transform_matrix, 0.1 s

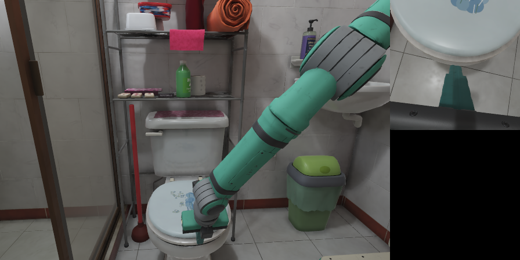R 621 -66 16, 4 -46 -89, -100 -9 0, 0. Camera 687 535 572, -8 -96 -29, -100 8 0
matrix: 0.081 -0.996 0.040 0.621 -0.885 -0.090 -0.457 -0.066 0.459 0.002 -0.888 0.016; gripper: 0.000

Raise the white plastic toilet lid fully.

matrix: 0.082 -0.996 0.041 0.623 -0.885 -0.091 -0.457 -0.066 0.459 0.001 -0.889 0.016
